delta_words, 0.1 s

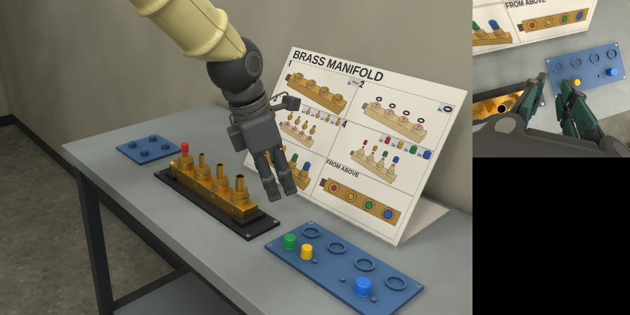R 74 420 740, 33 94 7, 17 1 -99, 29. Camera 537, 0 45 89, 100 0 0

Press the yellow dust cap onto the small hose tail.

R right 32 down 19 near 37 cw 4
